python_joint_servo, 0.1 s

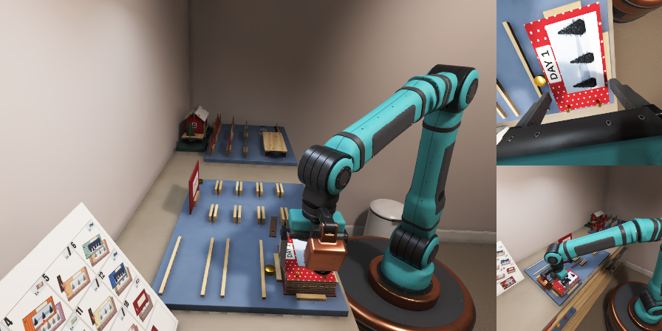R joints 56 6 102 -1 72 -51, 424 -533 74, -1 -1 -100, 9 100 -1, 110. Base. Camera 969 -741 532, -92 10 -38, 9 99 5
arm.servo_j([0.970, 0.101, 1.784, -0.009, 1.249, -0.882])
arm.gripper.move(0.110)
base.move(0.000, 0.000, 0.000)

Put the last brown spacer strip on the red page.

arm.servo_j([1.014, 0.073, 1.759, -0.009, 1.304, -0.913])
arm.gripper.move(0.070)
